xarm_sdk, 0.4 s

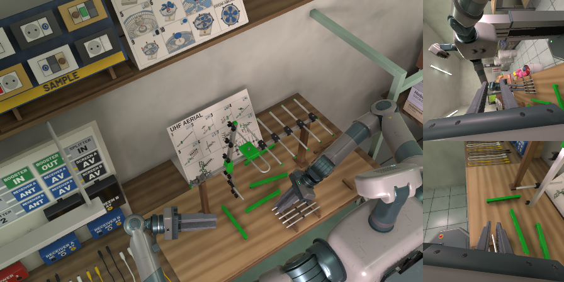R 445 22 125, 17 59 -79, 95 -32 -4, 16. L 422 337 363, -43 -89 -14, 0 15 -99, 34. Base. Camera -243 660 1666, 57 -30 -77, -53 -85 -6
right.set_servo_cartesian([445.4, 22.0, 124.9, -176.9, -37.8, 69.3])
right.set_gripper_position(104)
left.set_servo_cartesian([422.3, 337.4, 362.8, -97.8, -3.6, 154.8])
left.set_gripper_position(229)
base.move(0.0, 0.0, 0.0)

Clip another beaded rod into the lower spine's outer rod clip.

right.set_servo_cartesian([411.8, -75.0, 85.7, -178.0, -43.7, 84.0])
left.set_servo_cartesian([422.2, 337.4, 362.9, -97.9, -3.6, 154.8])
base.move(-0.1, 0.0, 0.0)
